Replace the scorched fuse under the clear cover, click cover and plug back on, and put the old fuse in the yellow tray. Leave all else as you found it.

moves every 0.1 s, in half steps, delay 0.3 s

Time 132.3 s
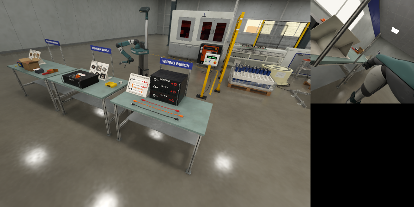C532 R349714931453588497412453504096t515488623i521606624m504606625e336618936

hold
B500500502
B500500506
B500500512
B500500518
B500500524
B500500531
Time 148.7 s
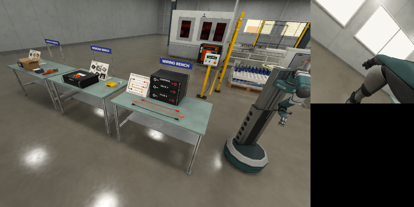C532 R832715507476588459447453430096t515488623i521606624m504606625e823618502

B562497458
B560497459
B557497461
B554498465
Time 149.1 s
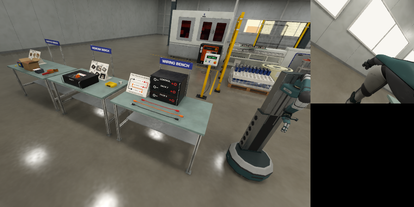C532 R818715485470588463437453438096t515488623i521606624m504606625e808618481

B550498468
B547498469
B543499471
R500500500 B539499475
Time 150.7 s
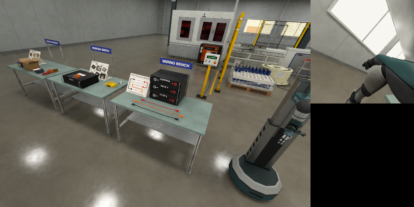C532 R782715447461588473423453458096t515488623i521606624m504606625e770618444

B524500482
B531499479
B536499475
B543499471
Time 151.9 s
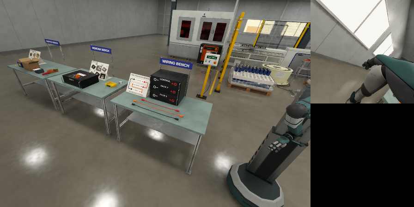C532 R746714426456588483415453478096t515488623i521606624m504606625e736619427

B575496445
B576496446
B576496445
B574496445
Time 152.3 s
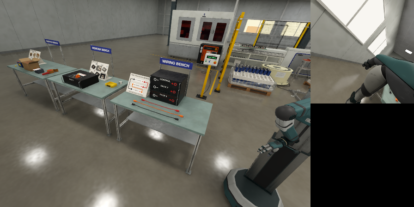C532 R720715417454588490412453492096t515488623i521606624m504606625e710619420

B573496446
B571496448
B568497451
B564497454
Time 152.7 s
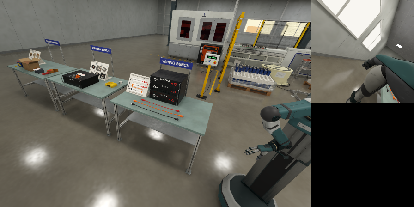C532 R691715412453588498412453506096t515488623i521606624m504606625e682618417

B559497457
B555497459
B550498465
B545498470
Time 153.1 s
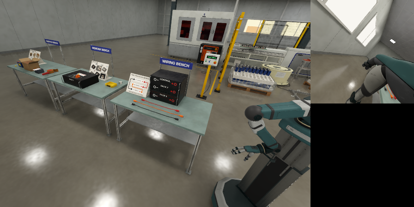C532 R665715411453588505414453519096t515488623i521606624m504606625e657618417

B539499474
B532499478
B525499483
B519499488
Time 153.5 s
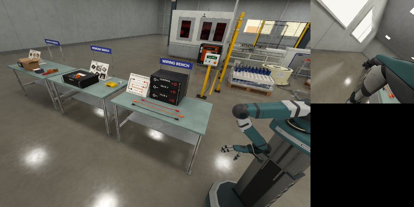C532 R647715413454588510416453528096t515488623i521606624m504606625e638618421

B512500494
hold
hold
hold
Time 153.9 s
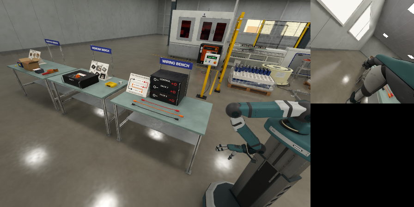C532 R638715415454588512418453532096t515488623i521606624m504606625e628618423

hold
hold
hold
hold
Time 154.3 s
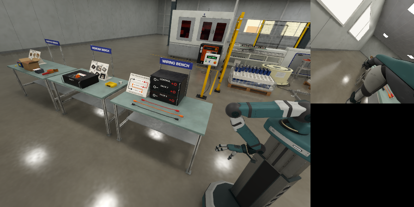C532 R638715415454588512418453532096t515488623i521606624m504606625e627618423

hold
hold
hold
B502500500
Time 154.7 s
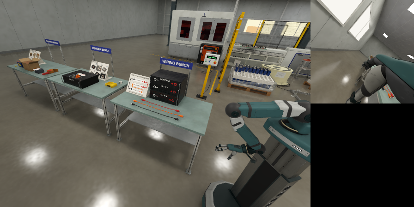C532 R637715415454588512418453532096t515488623i521606624m504606625e627619423

B505500500
B508500499
B511500499
B515500498
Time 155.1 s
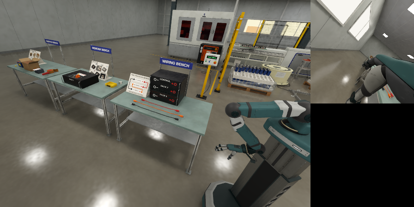C532 R637715415454588512418453532096t515488623i521606624m504606625e627619423

B519500498
B522500498
B525500498
B529500497
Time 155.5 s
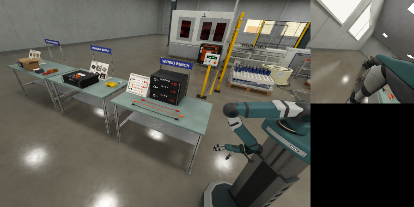C532 R632715414454588512418453533096t515488623i521606624m504606625e623619423

B532500497
B535500496
B538500494
B541500493
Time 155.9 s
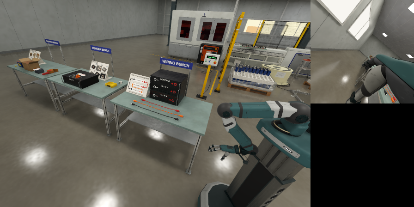C532 R622715413454588513419453534096t515488623i521606624m504606625e613619421

B544500493
B547500492
B550500491
B552500491
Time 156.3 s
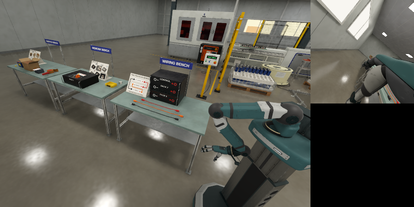C532 R606715411454588514419453535096t515488623i521606624m504606625e598619419

B555500491
B557500490
B560499489
B562499488
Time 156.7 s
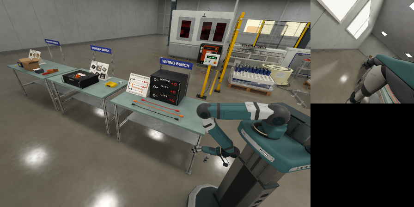C532 R586715409455588515420453537096t515488623i521606624m504606625e579619418

B565499490
B566500491
B568499489
B570499487
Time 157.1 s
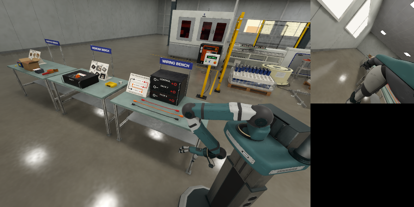C532 R561715407455588516421453539096t515488623i521606624m504606625e555619416

B572499488
B573499490
B574499488
B575499488
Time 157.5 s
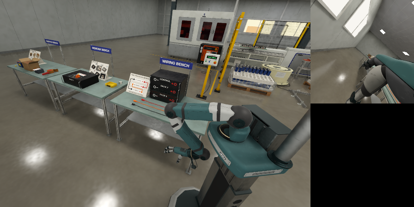C532 R534715406456588518423453542096t515488623i521606624m504606625e528619415

B577499488
B578499488
B578499487
B578499487
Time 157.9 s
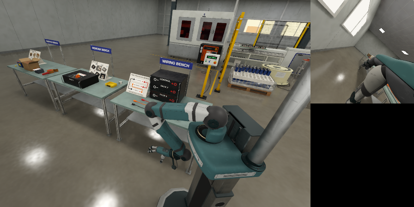C532 R504715406456588519424453545096t515488623i521606624m504606625e498619415

B580499487
B580499488
B580499487
B579499487
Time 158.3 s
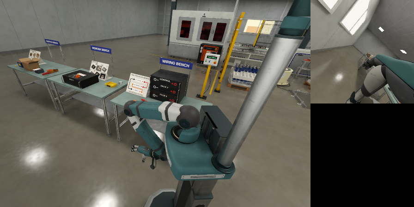C532 R472715407457588521426453548096t515488623i521606624m504606625e467619417

B580499487
B580499487
B580499487
B579499487
